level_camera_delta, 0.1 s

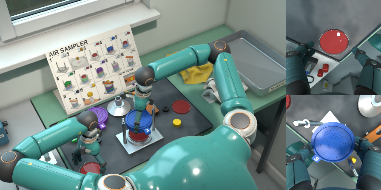R -32 1095 986, -11 99 2, 17 0 99, 100, tips 0 -60 146, 12 57 147, -12 57 147. L -222 1179 817, -7 99 -13, 87 0 -49, 97, tips 0 58 145, 12 -57 147, -12 -57 147. Base. Camera 1222, -1 70 72, 100 1 0

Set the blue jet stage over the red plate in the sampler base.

R500535500500500500485t500519501i500484501m500484501 L500500500500500500501t500500500i500500500m500500500
